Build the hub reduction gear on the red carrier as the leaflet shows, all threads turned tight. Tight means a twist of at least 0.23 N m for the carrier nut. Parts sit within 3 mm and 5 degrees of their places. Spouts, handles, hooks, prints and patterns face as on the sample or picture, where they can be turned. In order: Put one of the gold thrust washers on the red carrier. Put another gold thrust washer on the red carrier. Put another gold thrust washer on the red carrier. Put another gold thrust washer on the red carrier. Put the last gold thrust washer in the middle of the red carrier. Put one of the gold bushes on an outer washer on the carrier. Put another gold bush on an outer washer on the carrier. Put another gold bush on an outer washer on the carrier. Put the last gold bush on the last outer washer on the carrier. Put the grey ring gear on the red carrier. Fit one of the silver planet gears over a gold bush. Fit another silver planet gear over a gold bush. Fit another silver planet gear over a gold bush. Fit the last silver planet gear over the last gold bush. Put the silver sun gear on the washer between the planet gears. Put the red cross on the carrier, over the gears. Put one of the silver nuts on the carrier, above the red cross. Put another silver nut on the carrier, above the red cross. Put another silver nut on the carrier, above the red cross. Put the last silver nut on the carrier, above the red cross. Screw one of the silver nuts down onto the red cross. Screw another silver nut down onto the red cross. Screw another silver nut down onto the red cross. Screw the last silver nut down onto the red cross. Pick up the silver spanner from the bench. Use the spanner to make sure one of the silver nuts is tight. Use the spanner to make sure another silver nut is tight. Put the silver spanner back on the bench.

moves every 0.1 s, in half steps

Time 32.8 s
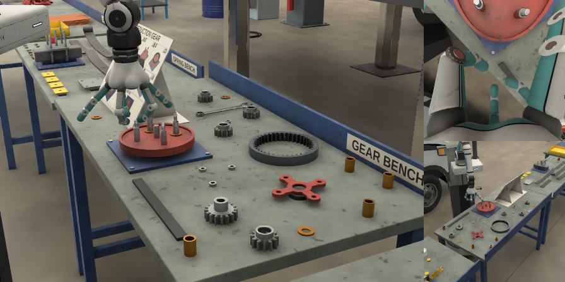C521 R448607568500600499542499409043t500470632i613463629m517524633r483524633l388464629e408451575

hold
hold
R496484497
R497466499
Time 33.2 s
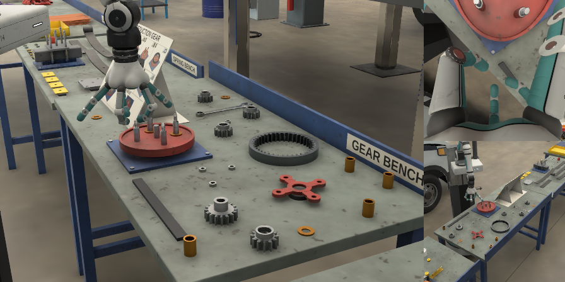C521 R448606567500600500542500409043t500470632i613463629m517524633r483524633l388464629e407450574

R497446504500494500500
R497434506500488500500
R497432515500484500500
R499436528500484500500
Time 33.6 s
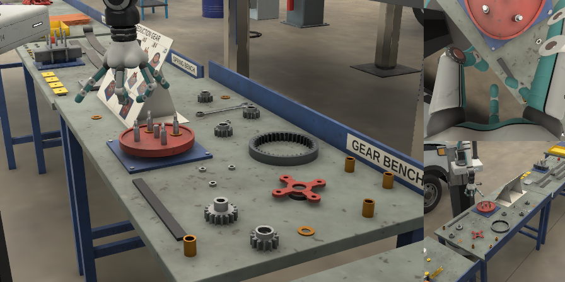C521 R447593569501600499548499413043t500470632i613463629m517524633r483524633l388464629e397442577

R499450544500482500500
R498466558501480502500
R498486574501478502500
R500500587500476500500
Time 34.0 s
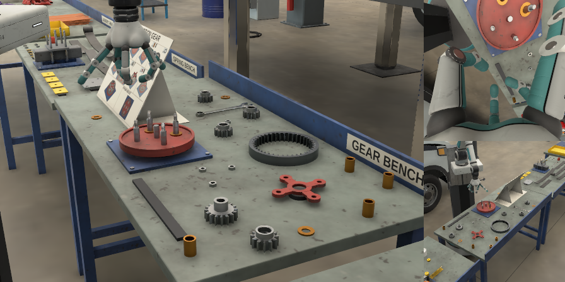C521 R448586580500600499559499419043t500470632i613463629m517524633r483524633l388464629e390439583

R497512595500472500500
R497516602502470499500
R493518604503468501500
R488520603503466501500
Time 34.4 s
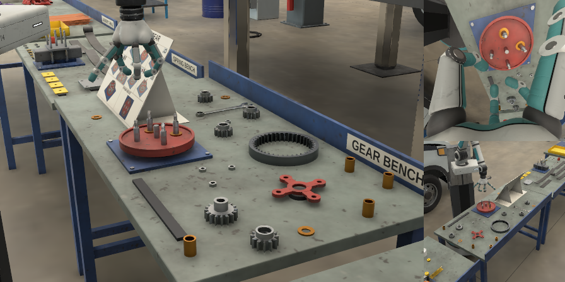C521 R448589604500600499577499436043t500470632i613463629m517524633r483524633l388464629e393441593

R482520601502466499500
R475520600502466499500
R464520597503466501500
R456522595503466501500
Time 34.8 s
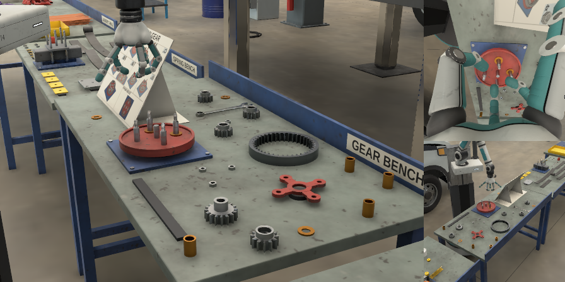C521 R444593623500600499589499455043t500470632i613463629m517524633r483524633l388464629e395444604

R450522591502464499500
R441520587502464499500
R433520582503466501500
R428520576503466501500
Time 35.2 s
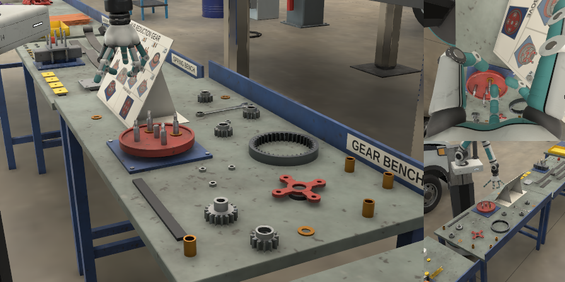C521 R431599646501600499598499483043t500470632i613463629m517524633r483524633l388464629e392447616

R425520571501466502500
R422520570501466502500
R426522566503470501500
R432526558503472501500
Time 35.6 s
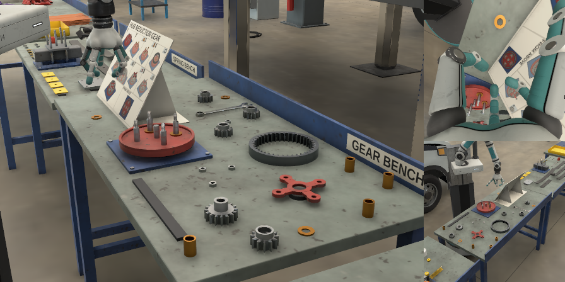C521 R415604662500600500600500507043t500470632i613463629m517524633r483524633l388464629e387450626

R443538550501474502500
R452548542500476500500
R465562531502478499500
R474574523503478501500
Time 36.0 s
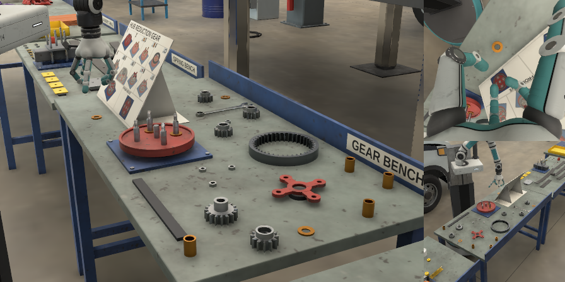C521 R405614671501600499597499526043t500470632i613463629m517524633r483524633l388464629e385457638

R482584512501478502500
R491586505501478502500
R498576501502484499500
R499562498502490499500
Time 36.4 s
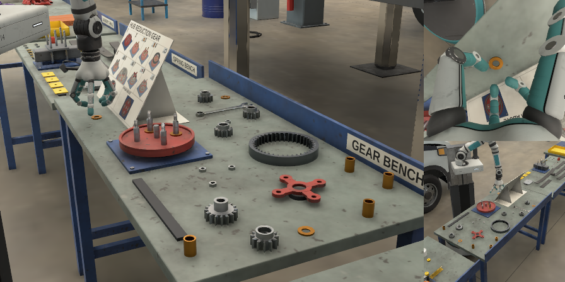C521 R403633674500600500592500540043t500470632i613463629m517524633r483524633l388464629e389472649

R498542496
R499524498
R499510498
hold
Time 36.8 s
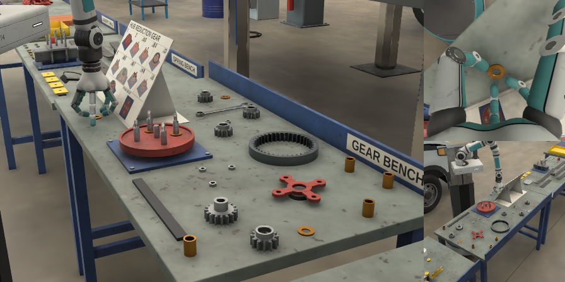C521 R403639673500600500591500542043t500470632i613463629m517524633r483524633l388464629e391478652

hold
hold
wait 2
R501498502
hold
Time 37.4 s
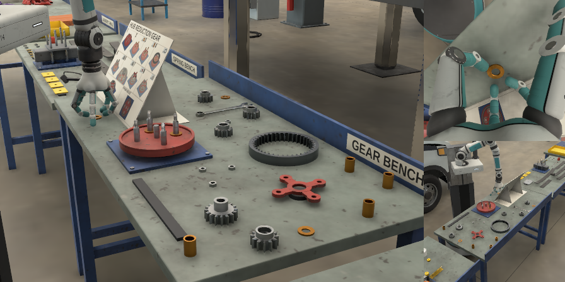C521 R403639674500600500591500542043t500470632i613463629m517524633r483524633l388464629e391478652

hold
hold
R497510499t500501500m498497500r502497500
R496518502t500504500m497496500r503496500
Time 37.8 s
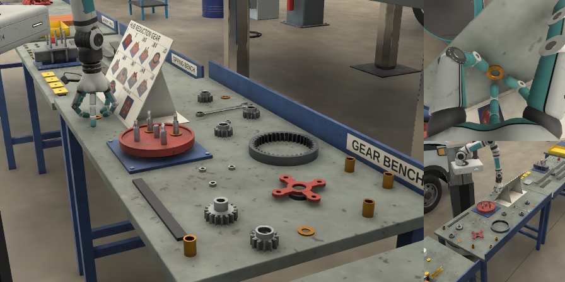C521 R403640674500600500591500542042t500470632i613463629m517523633r483523633l388464629e391478652

R498516501t500508500m497496500r503496500
R500506500t500505500m497496500r503496500
R499502498t500504500m497496500r503496500
Rt500499500m500500501r501500500
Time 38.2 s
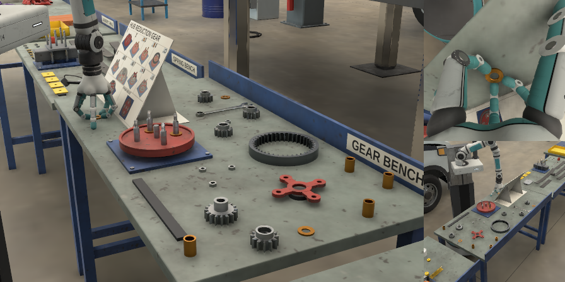C521 R403642674500600500591500542029t500477632i613463629m513518632r487518632l388464629e391480653

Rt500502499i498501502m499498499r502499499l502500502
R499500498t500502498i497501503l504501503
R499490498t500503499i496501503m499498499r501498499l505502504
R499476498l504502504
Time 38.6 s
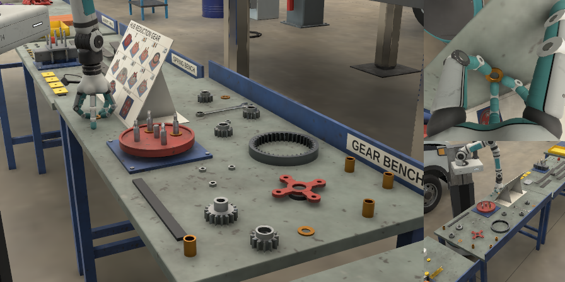C521 R403641675500600500591500542028t500478631i609465633m513518632r487518632l392465633e391480653

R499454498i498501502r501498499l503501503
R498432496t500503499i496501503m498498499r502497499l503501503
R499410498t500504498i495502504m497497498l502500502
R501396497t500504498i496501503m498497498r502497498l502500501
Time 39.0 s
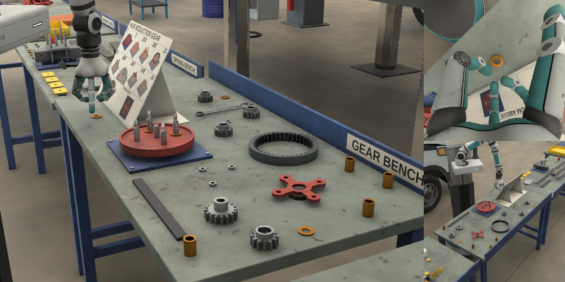C521 R403628675500600500591500542023t500480631i605466635m512516631r489515631l394466635e387468647

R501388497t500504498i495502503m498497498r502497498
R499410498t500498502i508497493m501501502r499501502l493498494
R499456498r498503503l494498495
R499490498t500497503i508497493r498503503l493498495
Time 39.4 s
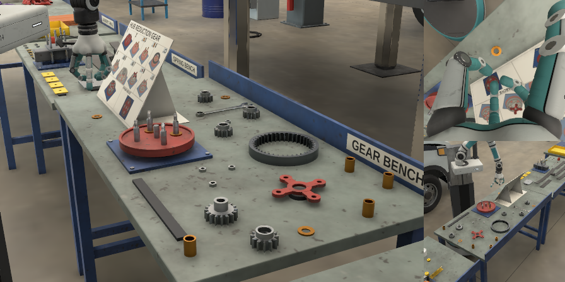C521 R403610674500600500591500542023t500480632i610464631m511516632r488516632l392465634e382455637

Ri504499497l496499496
Rt500499501m501501501l496499496
R499506498t500495500i501500499m503504500r498504500
R499520498t500492500m505507500r496506500l498499498
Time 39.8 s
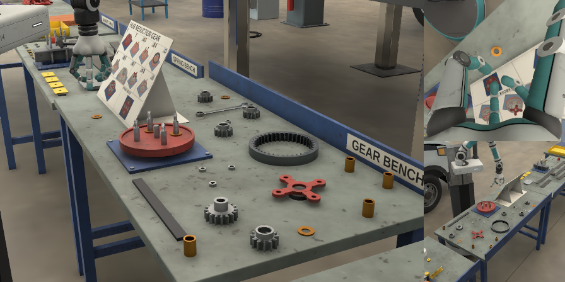C521 R403612674500600500591500542028t500477633i612464630m513518632r487518633l391465633e382455637

R498544501t500492500m505507500r495507500
R498566501i503499497
R499580503500498500500i504499496l496499496
R499584503i504499496
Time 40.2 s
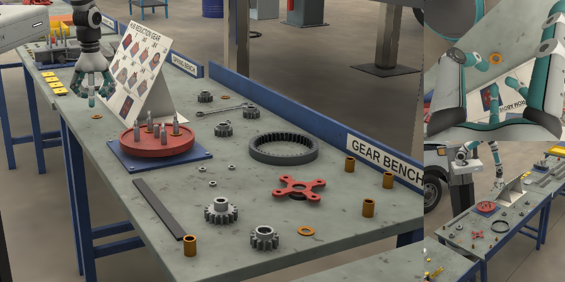C521 R403624675500600500591500542042t500471633i610464632m517523633r483523633l392465633e386465645

R498574501i504499496
R497560499
R497542499i504499496
R497526499
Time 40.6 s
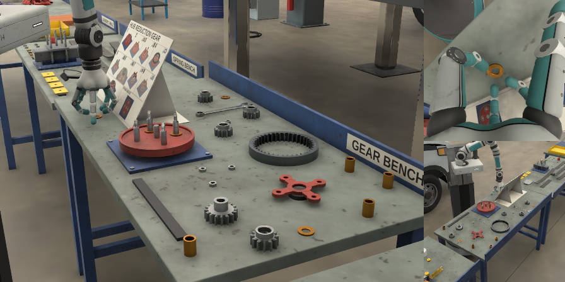C521 R402639676500600500591500542043t500471633i611464631m517524633r483524633l392465633e390477652

R500510500
R500502500
hold
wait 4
R498498496
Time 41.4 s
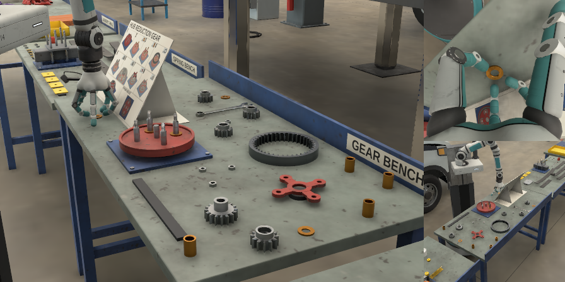C521 R402640676500600500591500542043t500471633i611464631m517524633r483524633l392465633e390478653

hold
hold
R501508497t500501500i502499498m500499500r501499500
R501516497t500505500m497497500r503496500
